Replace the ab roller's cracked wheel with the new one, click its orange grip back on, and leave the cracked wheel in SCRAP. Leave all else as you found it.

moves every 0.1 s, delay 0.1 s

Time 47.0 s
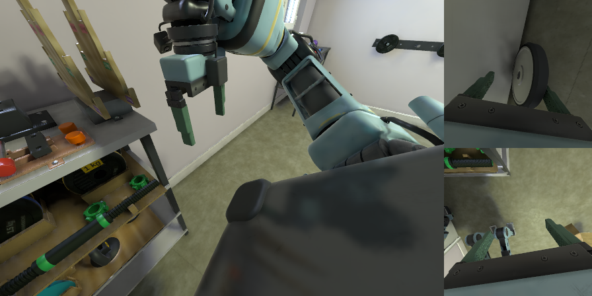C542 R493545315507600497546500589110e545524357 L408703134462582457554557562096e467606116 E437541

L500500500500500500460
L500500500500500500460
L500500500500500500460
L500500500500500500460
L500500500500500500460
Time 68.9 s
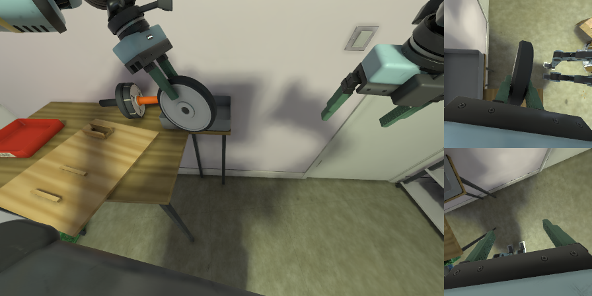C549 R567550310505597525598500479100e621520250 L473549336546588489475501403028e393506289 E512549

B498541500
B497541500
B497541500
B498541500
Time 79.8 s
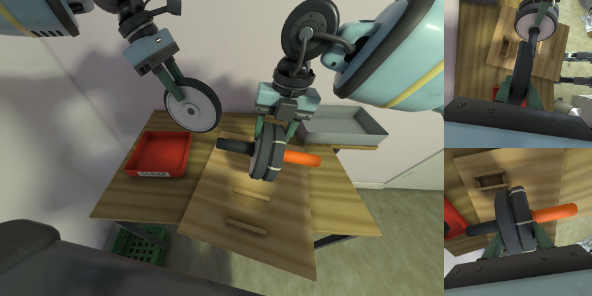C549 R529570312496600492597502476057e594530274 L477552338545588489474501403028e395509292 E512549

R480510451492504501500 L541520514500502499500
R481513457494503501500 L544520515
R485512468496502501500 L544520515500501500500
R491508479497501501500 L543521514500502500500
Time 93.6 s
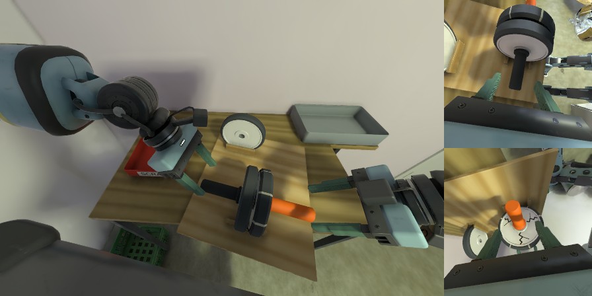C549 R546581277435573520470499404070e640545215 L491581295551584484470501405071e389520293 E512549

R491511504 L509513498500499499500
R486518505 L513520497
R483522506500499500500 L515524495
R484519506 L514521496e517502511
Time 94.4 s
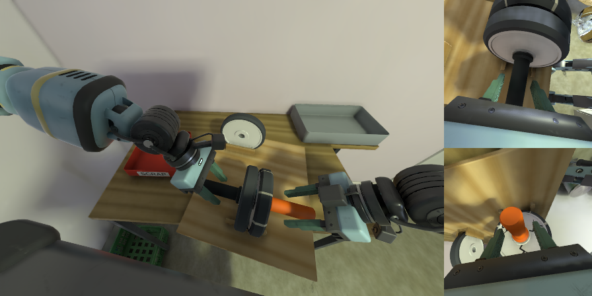C549 R537592281434573519471499404053e636551226 L499594293553584484470501404048e398522299 E512549

R499502500500500500461 L501502499500500500467
hold
hold
hold
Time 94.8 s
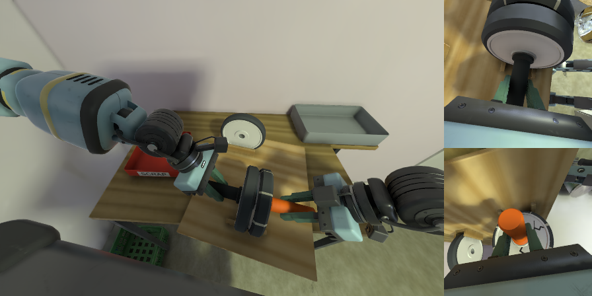C549 R536594281434573519471499404030e636551227 L500595293553584485470501404032e399523300 E512549

hold
R508500498
R516500496
R518500494
R516500495
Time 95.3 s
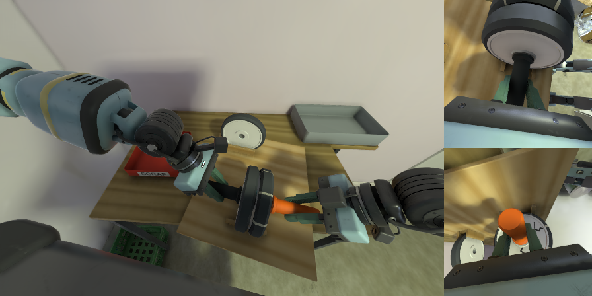C549 R539594280434573519471499404030e637551224 L500595293553583485470501404032e399523300 E512549

R510500497
hold
hold
hold
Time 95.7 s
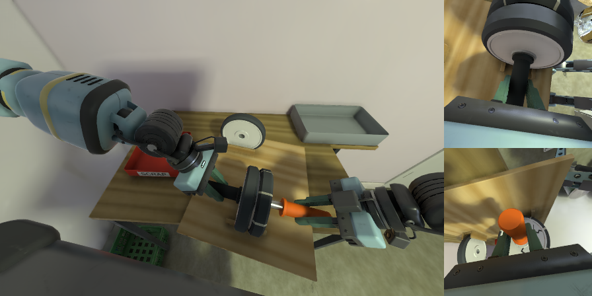C549 R543594279434573519471499404030e639550218 L500595293553583485470501404031e399523300 E512549

R508500498
R518500495
R529500491
R535501491
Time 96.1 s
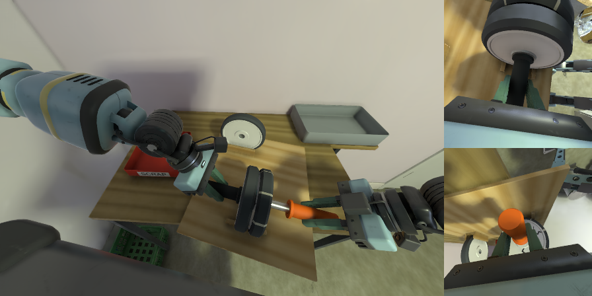C549 R549593277434573519471499404030e640549214 L500595293553583485470501404031e399523300 E512549

R531502503
R521503519500500501500
R506504535500500502500e497504526 L500502500
R494505547501500502500e494507542
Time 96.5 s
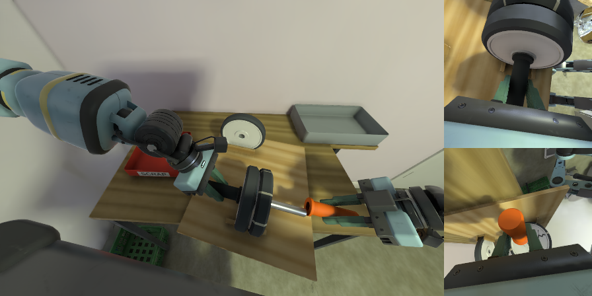C549 R560595281433572519471499404030e641548206 L500595293553583485471501404032e399523300 E512549

R489505551501500502500
R487507549
R483513541501500501500
R479519532501501501500
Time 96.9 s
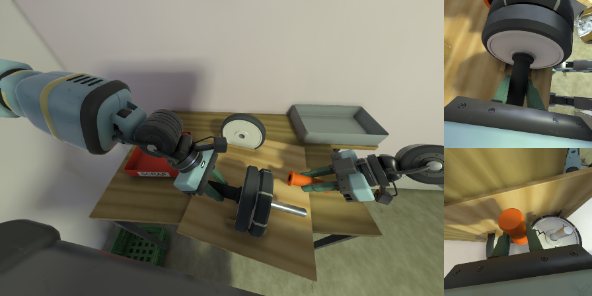C549 R555597302431570519472499404030e637552225 L500595293553583485470501404031e399523300 E512549

R481521519
R486520508
R492516502
R497512500
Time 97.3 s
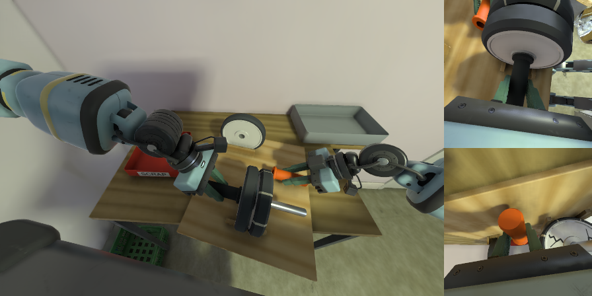C549 R548606309431569520471499404030e631558236 L500595293553583485471501404031e399523300 E512549

R499506500
R500502500
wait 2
R500500500500499500510
R500500500500499500509
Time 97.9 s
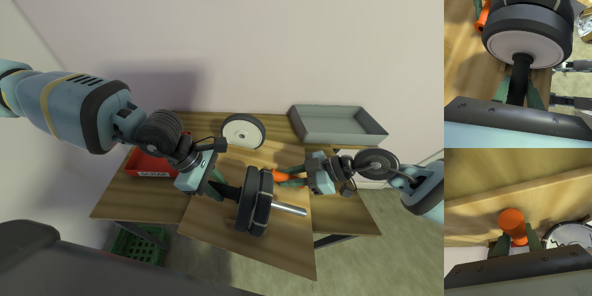C549 R547608310431569520471499404030e631559237 L500595293553583485471501404031e399523300 E512549

hold
hold
R501495500
R502486499e503491498
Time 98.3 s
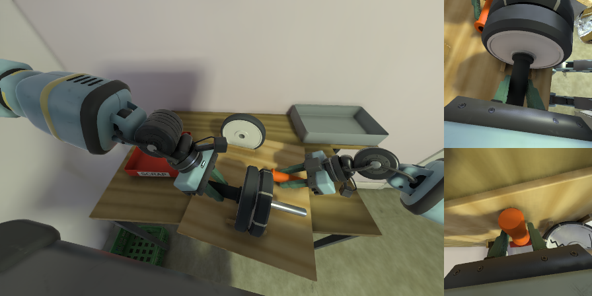C549 R547608310431569520472499404039e631559237 L500595293553583485471501404031e399523300 E512549

R503473499e504485498
R503460500e504482498
R501458498501497499460
R498467495502490496500
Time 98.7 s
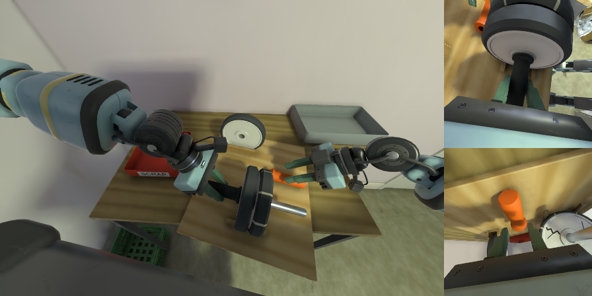C549 R548597309431569520472499404039e632554236 L500595293553583485471501404031e399523300 E512549

R495477493502485494500
R494484493503483494500
R493487492504483494500
R494488491503483493500
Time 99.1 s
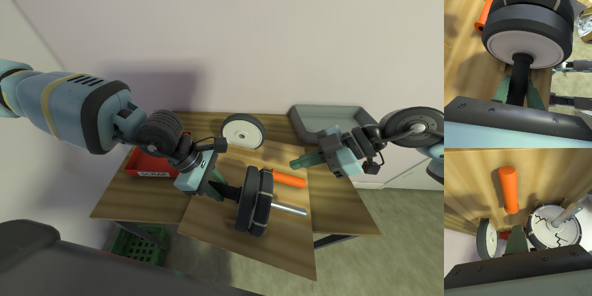C549 R546585306434574508495506400000e630549242 L500595293553583485470501404031e399523300 E512549

R494487492503483493500
R495488492503483494500
R495488492504482494500
R495488492504482493500e489487516
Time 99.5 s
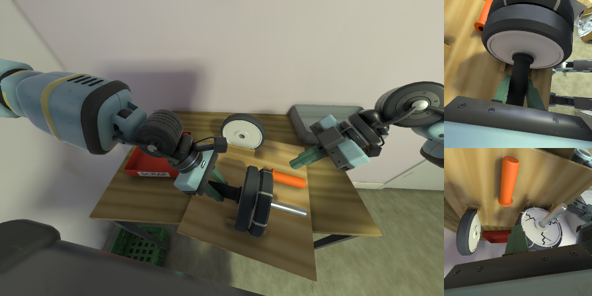C549 R544580303440580497518510402000e627546246 L500595293553583485471501404031e399523300 E512549

R495488493503483493500e489485515
R495488493503483493500
R495488493504482493500 L501501500500500502500
R495489492504483493500 L501499500501500503500
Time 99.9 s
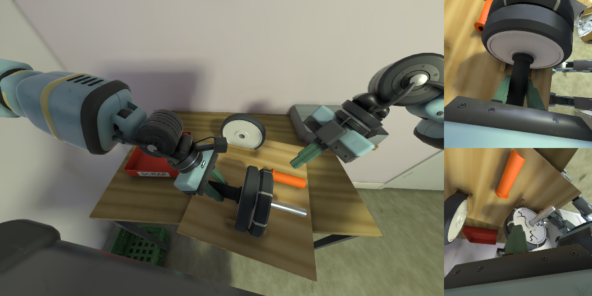C549 R542575299451586487544512411000e623541253 L500595293553583485470501404031e399523300 E512549

R495488493503483493500 L502498499501500504500
R496487493503483493500 L502497499501500505500
R495488493503483494500 L502497500501500505500
R494491493503483494500 L502497500501500504500
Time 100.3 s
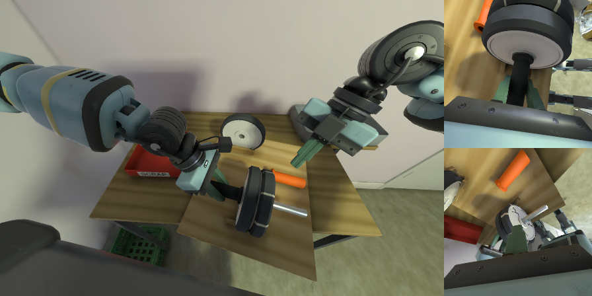C549 R540570296465592480567510427000e617536259 L501594292550586486471501404031e402520301 E512549

R491494492504482493500 L501497500501500503500
R487498492504482493500
R483502491503483493500e481491514
R481506491503483493500e478491515
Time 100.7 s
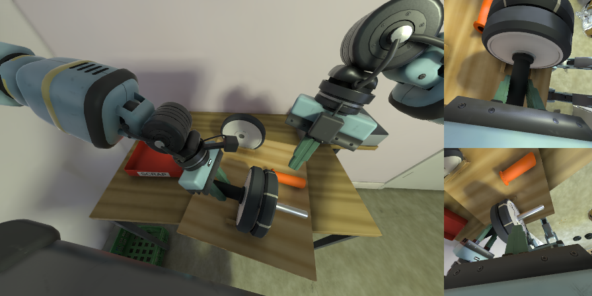C549 R536567293480596478585506448000e610532264 L502593292546588486470501404031e404518301 E512549

R482509491503485494500
R486510493502489496500
R491511495502494498500 L500500500
R496511496501497499500
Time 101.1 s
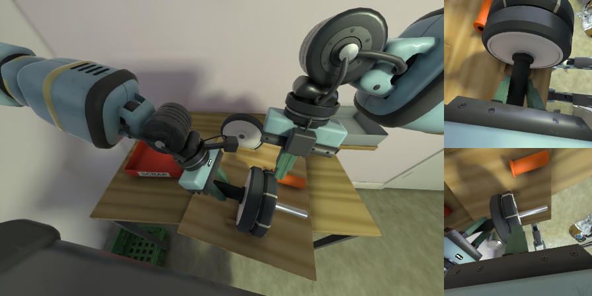C549 R529571289493598479595500468000e602530270 L502593292546588486470501404031e405518301 E512549

R499509497 L497500501
L490499503
L486499504
L486498504
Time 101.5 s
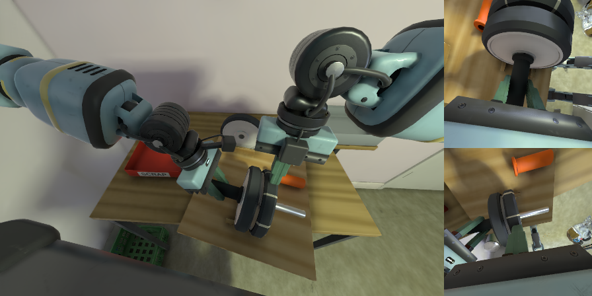C549 R527573288495598480596499471000e601531271 L500593293546588486470501405031e402519300 E512549

L489499503
L495499502
hold
hold
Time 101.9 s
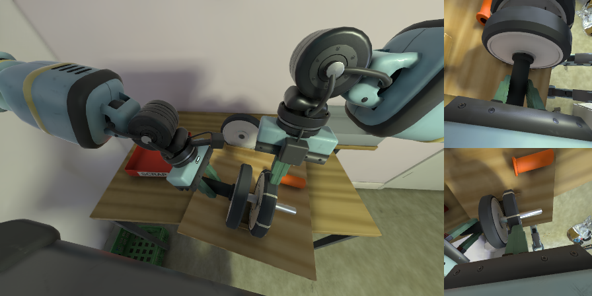C549 R527573288495598480596500471000e601531271 L495593294546588486470501404031e398520298 E512549

R497501501
R495497503
R494494503 L498501501500500498500
R495493503500500500540 L497503501499499496500
